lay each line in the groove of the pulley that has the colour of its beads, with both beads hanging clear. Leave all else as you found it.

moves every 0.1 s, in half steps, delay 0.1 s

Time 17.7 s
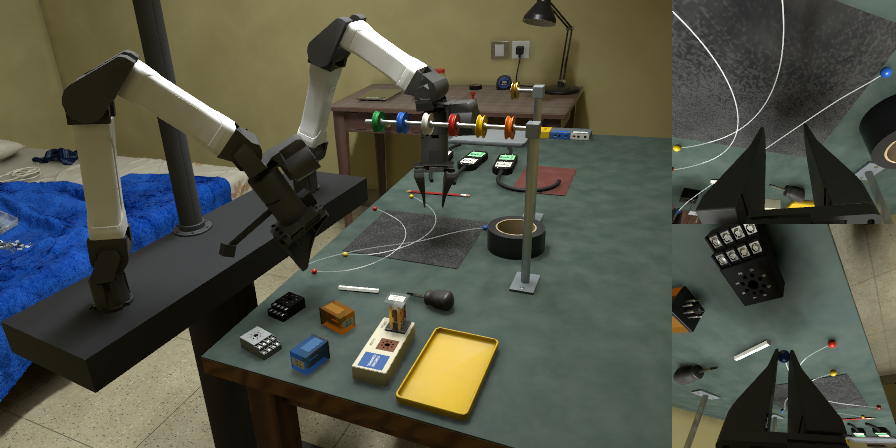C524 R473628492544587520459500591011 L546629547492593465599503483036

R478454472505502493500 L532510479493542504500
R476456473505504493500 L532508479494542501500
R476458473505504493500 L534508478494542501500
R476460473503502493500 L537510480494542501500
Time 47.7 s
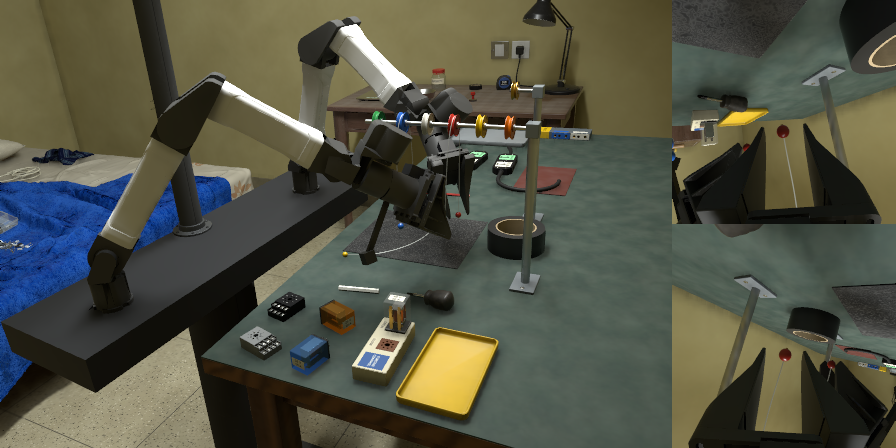C524 R541618492582552526461516591036 L551619515518556419598493517036

hold
R485500497501500504500 L502496510500498500500
R463502492502502508500 L497492533502496502500
R438506489503502514500 L494494567508494507500
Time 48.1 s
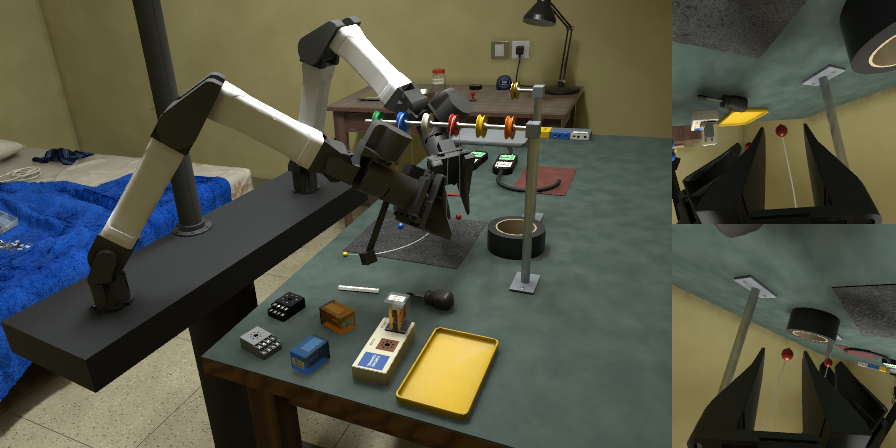C524 R539618491581553525461515591036 L551618517519557420598493518036

R421510487505502515500 L494500602515488511500
R419510493506504517500 L498510623519484514500
R417516506504504518500 L498518631522482516500
R418520526500506518500 L494524630524480515500
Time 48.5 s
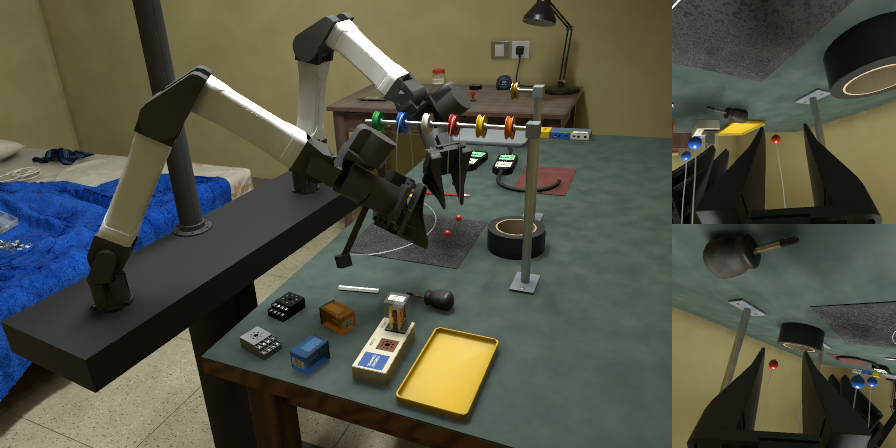C524 R527621491576560526461510592036 L552620535521566427597498526036

R412526546498508519500 L487524628526478515500
R410528573496508519500 L480522623526480515500
R411530587494506518500 L475520620525480513500
R413530591492508518500 L472520617523482513500
